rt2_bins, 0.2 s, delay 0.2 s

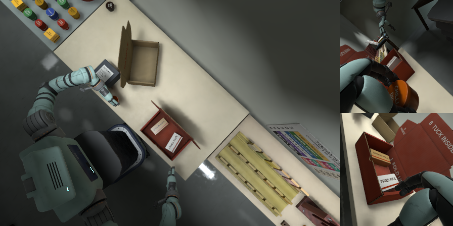R 366 -305 927, 6 7 -100, 64 77 9, 76, tips 13 -5 104, 18 84 106, 4 84 106. L 339 200 907, 3 -29 -96, -17 94 -29, 42, tips 13 -10 105, 17 -63 105, 3 -65 105. Base. Camera 507 -105 2084, 4 6 -100, 82 -57 0

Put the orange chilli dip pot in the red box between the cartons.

0 128 128 128 128 128 128 15 128 128 128 128 128 128 128 128 128 146 88 128 132 131 171 170 128 128 128 128 128 128 128 128 128 128 128 128
